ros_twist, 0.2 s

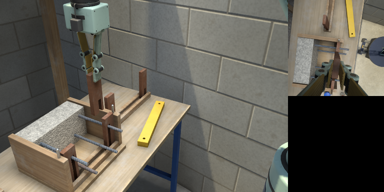R 744 187 396, 1 -1 -100, -99 -17 -1, 17. Camera 44 744 814, 56 -66 -50, -77 -64 -1

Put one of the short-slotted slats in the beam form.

twist: {linear: {x: -0.019, y: 0.035, z: -0.082}, angular: {x: 0.00, y: 0.00, z: 0.00}}
gripper: {position: 0.000}
